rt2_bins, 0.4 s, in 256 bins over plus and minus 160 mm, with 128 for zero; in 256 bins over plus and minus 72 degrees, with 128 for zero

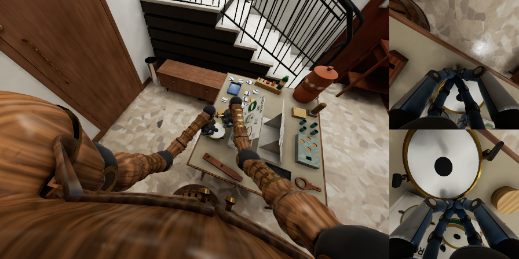R 749 -70 76, -1 0 -100, 93 -36 -1, 12, tips 0 -15 179, 13 2 178, 3 16 178, -11 0 177. L 627 81 78, 0 0 -100, 36 93 0, 17, tips 0 19 179, 12 0 180, -4 -17 179, -14 0 180. Base. Camera 101 20 1018, 48 15 -86, 29 -96 0

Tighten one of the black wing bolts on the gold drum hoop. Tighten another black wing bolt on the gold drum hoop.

0 128 128 127 128 128 78 255 128 136 121 116 127 117 127 116 118 138 128 120 128 129 128 128 128 77 255 128 110 117 104 128 110 129 156 110 150 128 110 128 128 128
